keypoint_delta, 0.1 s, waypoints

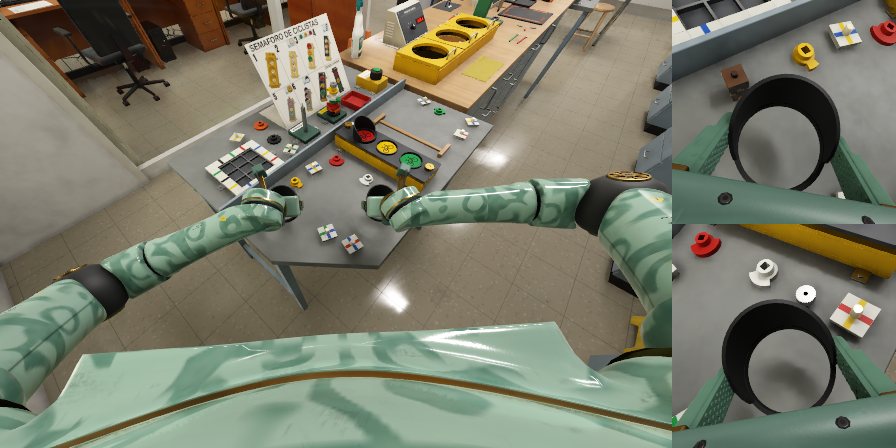R 128 510 387, -3 76 65, 100 1 3, 87. L -147 504 379, -4 76 64, 100 -1 8, 87. Base. Camera 591, 0 85 53, 100 0 0

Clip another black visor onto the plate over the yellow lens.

R551439502528502507508502485 L564439537435503515469501457 B500500500
